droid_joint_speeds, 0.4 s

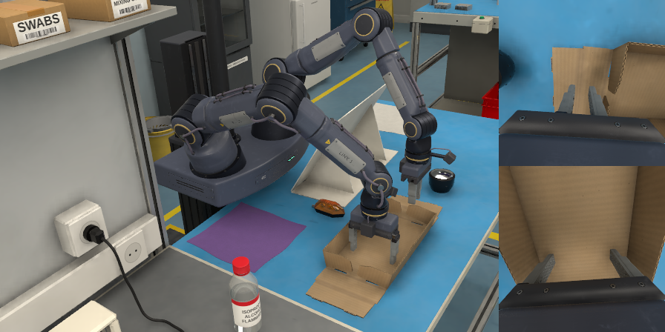R joints -3 68 9 80 -44 44 -51, 534 -87 15, 0 0 -100, 100 4 0, 99. L joints -5 58 -6 86 -21 38 21, 534 167 49, 1 -3 -100, 5 -100 3, 24. Torso joints 587. Base. Camera 1032 -1103 880, -59 66 -47, 77 63 -8

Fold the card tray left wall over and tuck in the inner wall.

[0.00, 0.00, 0.00, 0.00, 0.00, 0.00, 0.00, 0.09, 0.22, -0.04, 0.08, 0.09, -0.06, -0.10, -0.10, 0.44, -0.002, 0.000, 0.000, 0.000]
